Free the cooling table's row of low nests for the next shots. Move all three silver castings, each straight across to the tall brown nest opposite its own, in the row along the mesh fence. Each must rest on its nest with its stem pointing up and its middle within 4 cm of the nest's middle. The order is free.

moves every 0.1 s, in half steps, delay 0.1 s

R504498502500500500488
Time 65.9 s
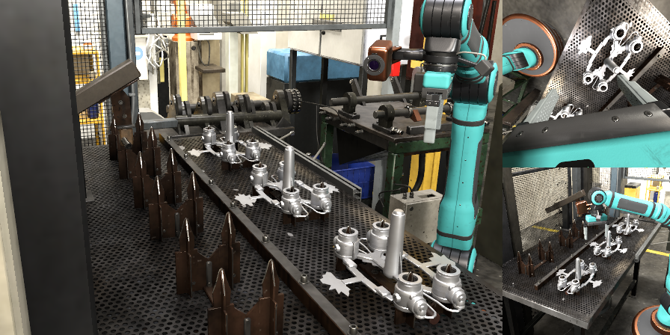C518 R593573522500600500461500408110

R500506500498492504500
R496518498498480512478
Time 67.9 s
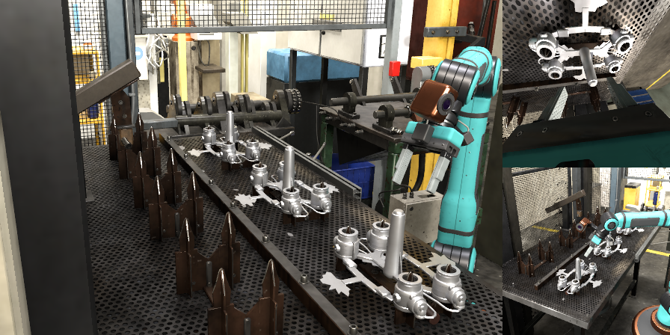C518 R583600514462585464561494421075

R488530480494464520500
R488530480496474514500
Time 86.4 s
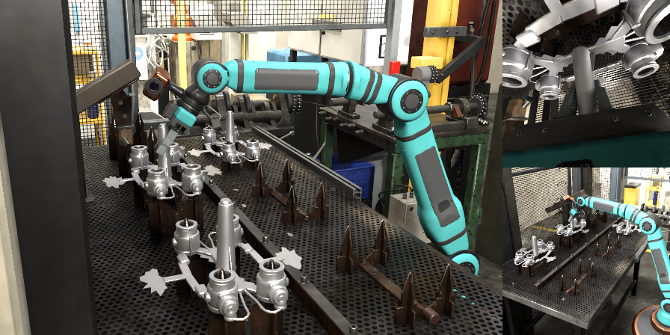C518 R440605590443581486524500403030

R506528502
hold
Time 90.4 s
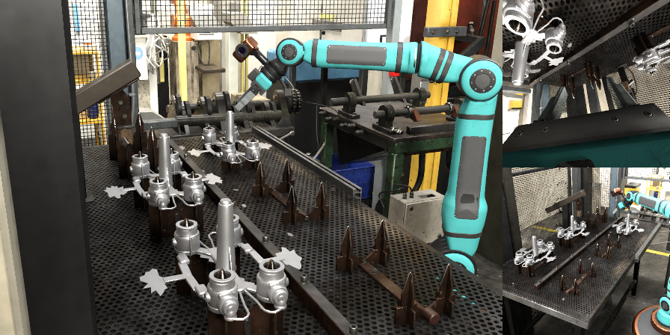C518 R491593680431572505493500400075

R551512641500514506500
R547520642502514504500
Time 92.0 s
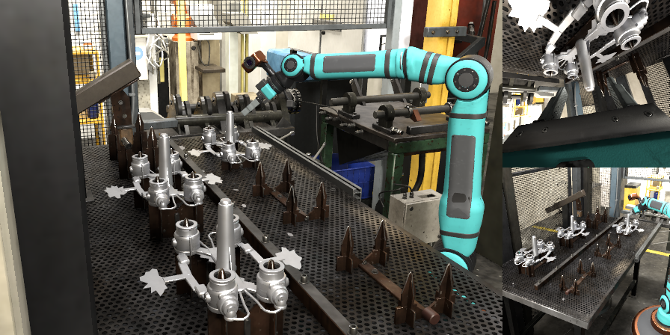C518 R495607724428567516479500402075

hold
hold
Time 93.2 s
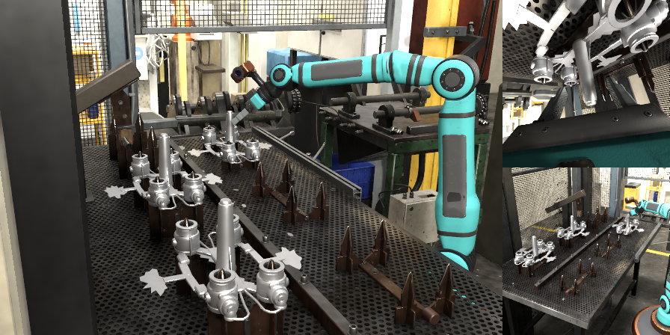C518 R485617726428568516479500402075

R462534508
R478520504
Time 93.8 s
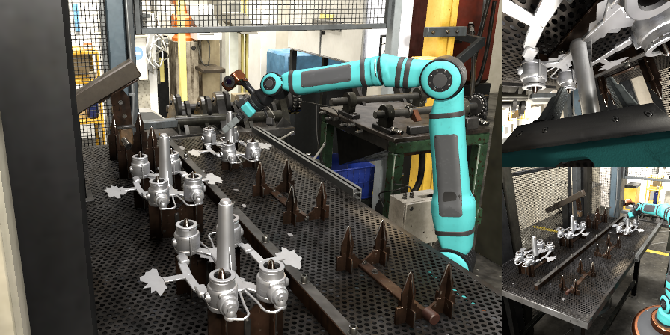C518 R478623728428567516479500402075

R502498498500500500460
R502498500500500500460
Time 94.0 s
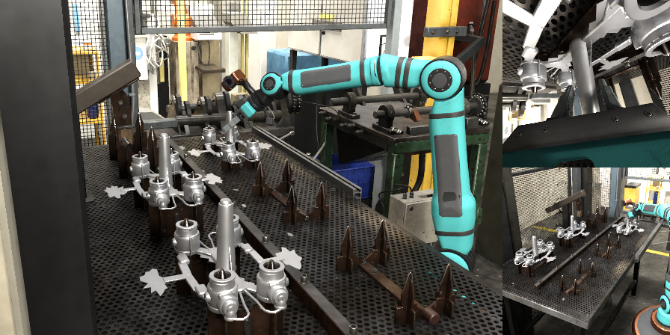C518 R478623728428568516479500402036

R502496500500500500470
hold
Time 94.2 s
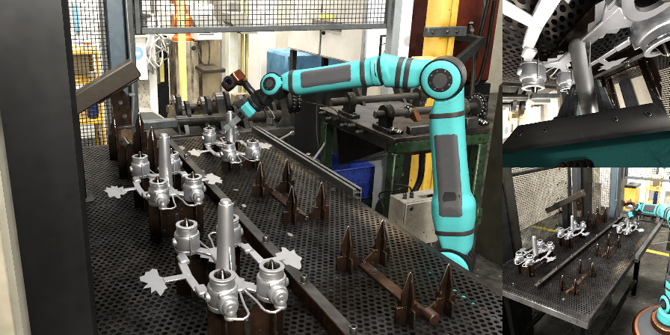C518 R478623728428568516479500402030

hold
hold
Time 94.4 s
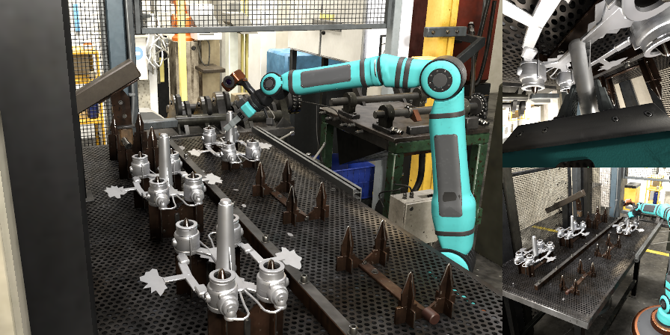C518 R478623728428568516479500402030

R502472500
R502446500
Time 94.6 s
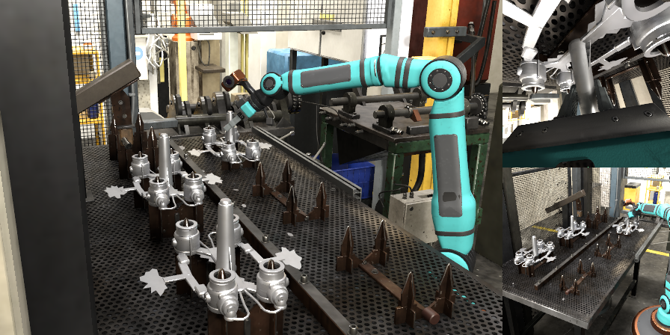C518 R478623728428568516479500402030

R502406500
R506380498
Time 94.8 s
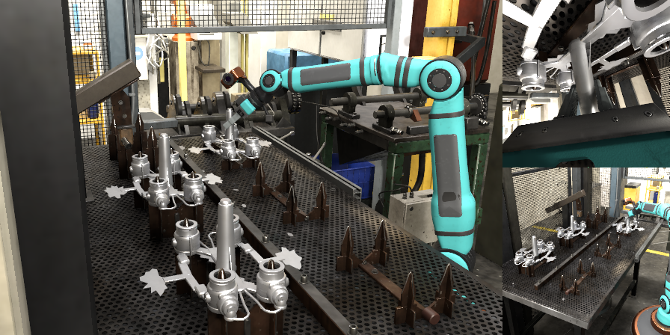C518 R478619728428568515479500402030

R504382498
R504402498
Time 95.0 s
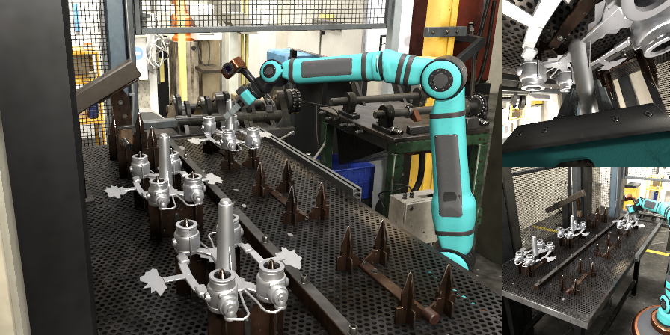C518 R478610728428568515479500402030

R502440498
hold
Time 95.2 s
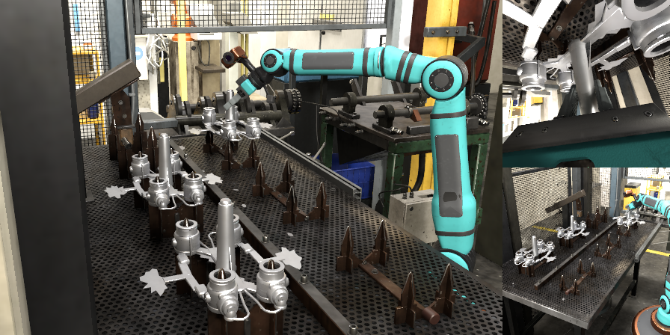C518 R478602728428568515479500402030

R502486498
hold
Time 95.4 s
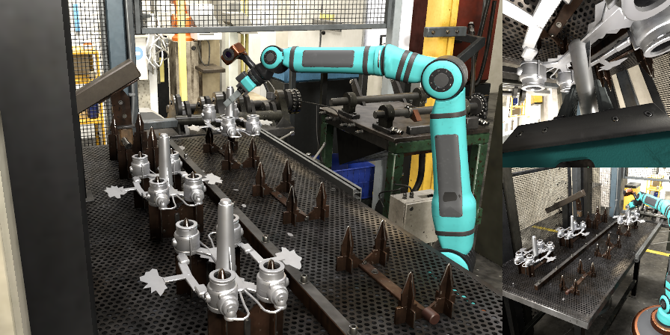C518 R478601728428568515479500402030

hold
hold
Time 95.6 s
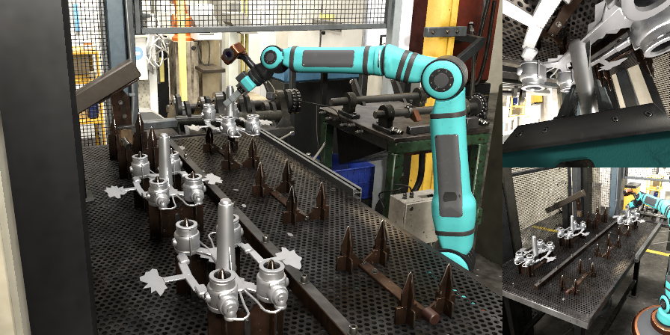C518 R478601728428568515479500402030

hold
R504492500
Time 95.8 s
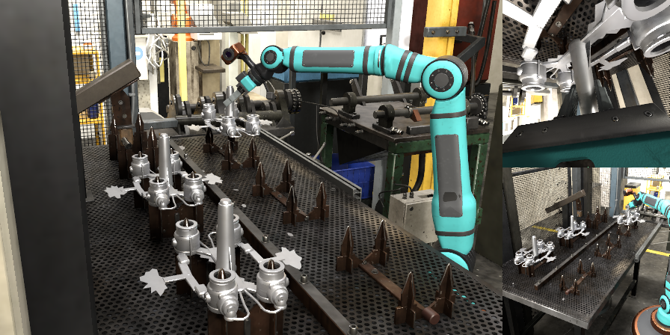C518 R478601728428568515479500402030

hold
hold
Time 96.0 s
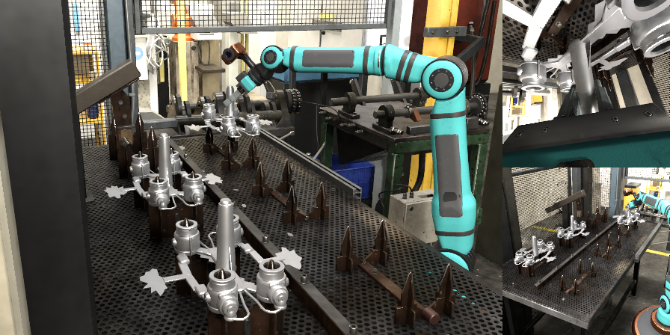C518 R478601728428568515479500402030

R490476494
R472460488
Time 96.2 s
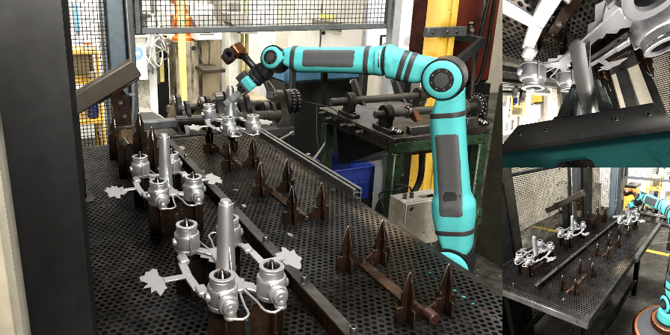C518 R478600728428568515479500402030

R446440481
R424430475500500502500
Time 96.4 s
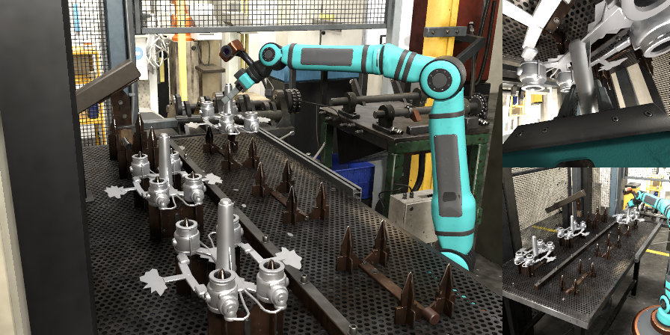C518 R476597727428568515479500402030

R402426469
R386428463
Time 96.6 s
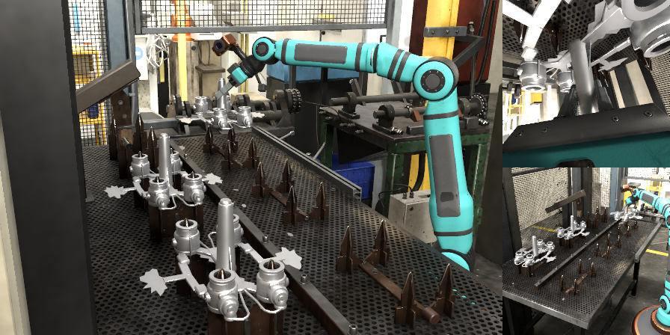C518 R469592725428568515479500402030

R374440459
R368454457
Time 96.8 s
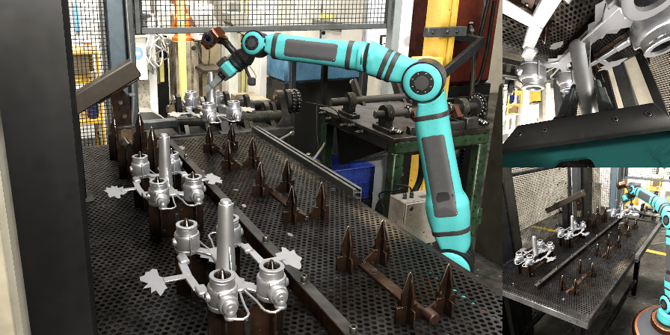C518 R459587722428568515478500402030

R364470455
R362480455
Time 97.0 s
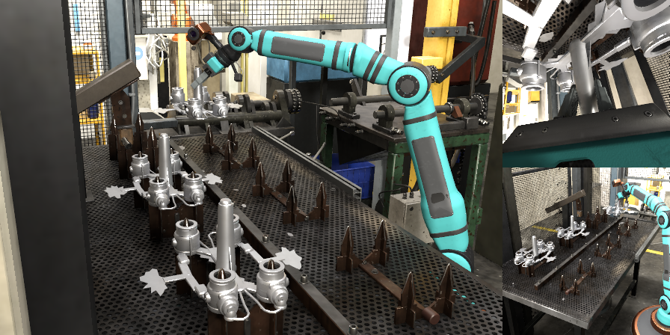C518 R448583719428568515478500402030

R360488455
R362492457
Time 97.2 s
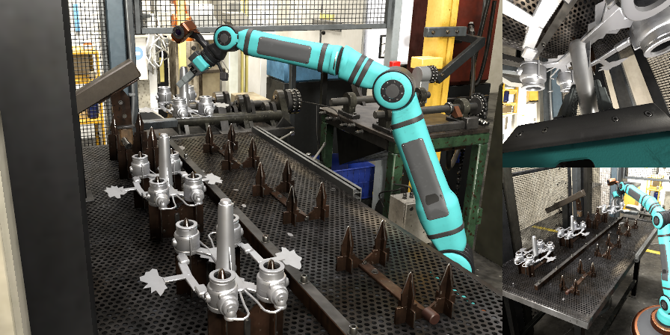C518 R437582715428568516478500402030

R362494455
R362496455
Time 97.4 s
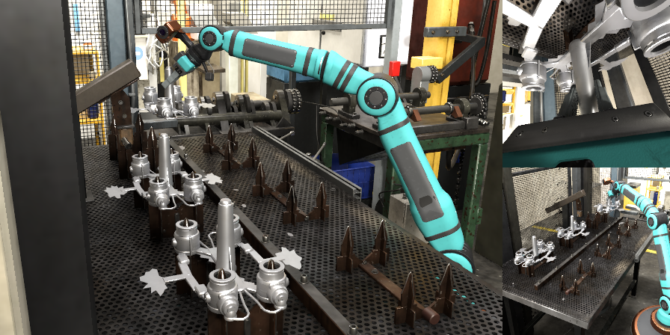C518 R425582712428568516479500402030

R366502457
R376514461
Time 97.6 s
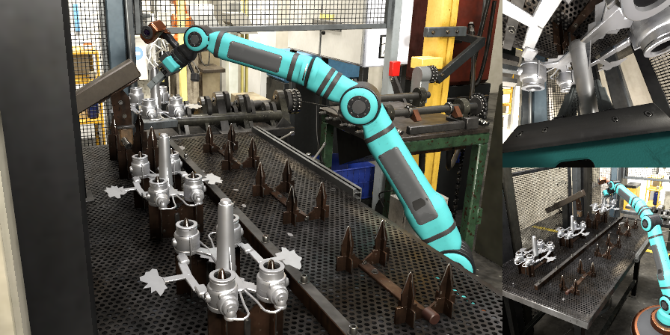C518 R413582708428568516479500402030

R406534471
R440550481
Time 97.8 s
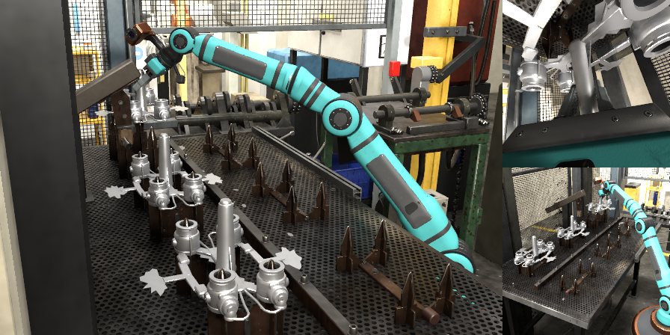C518 R403584705428568515479500402030

R474562490
R496566496
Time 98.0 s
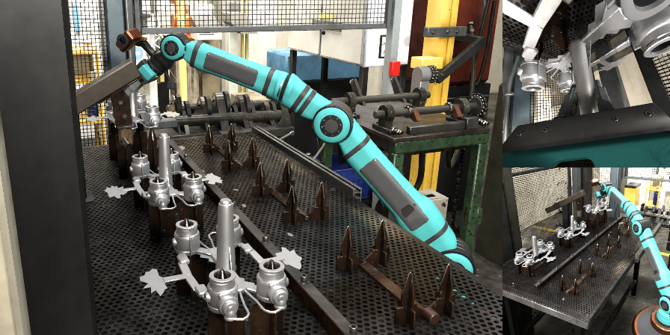C518 R397589703428568516479500402030

R504572500
R506572502
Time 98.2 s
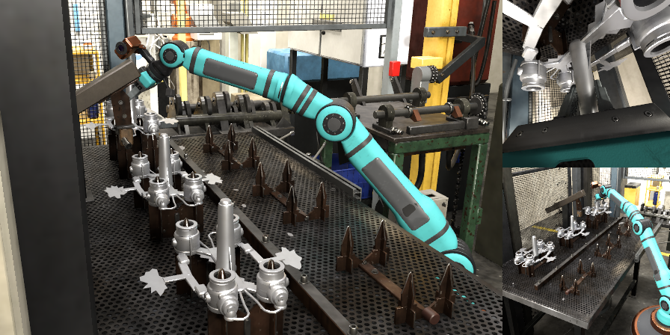C518 R396595703428567515479500402030

R506566502
R506554502
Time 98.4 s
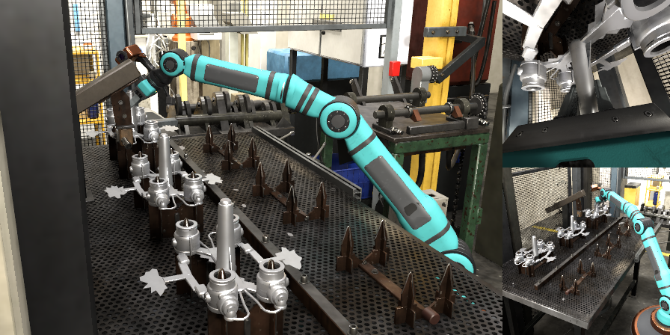C518 R396602703428567515479500402030

R508534500
R508512500
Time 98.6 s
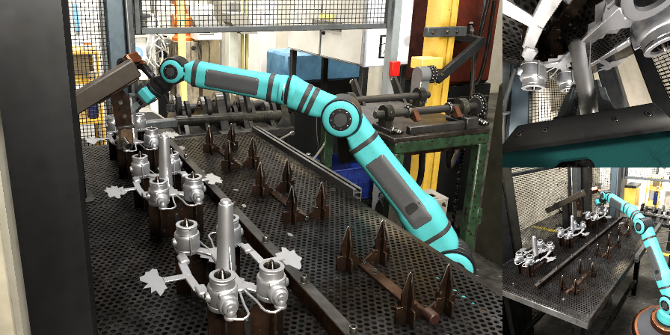C518 R396607703428567515479500402030

hold
hold
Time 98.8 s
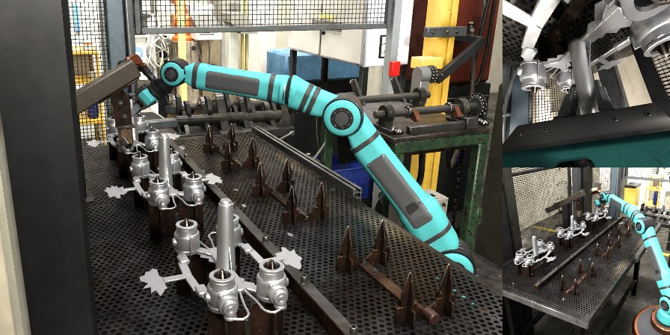C518 R397608703428567516479500402030

hold
R502500502500500500540
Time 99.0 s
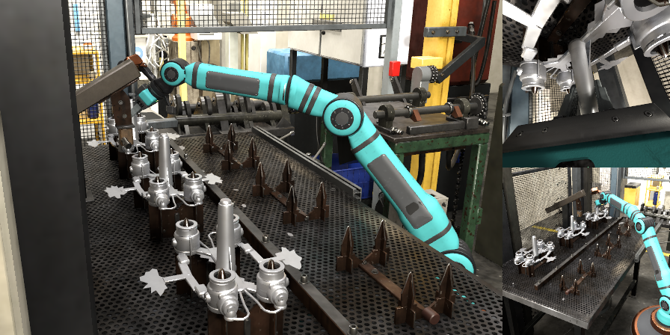C518 R397608703428567516479500402030

R502500502500500500540
R502500502500500500540
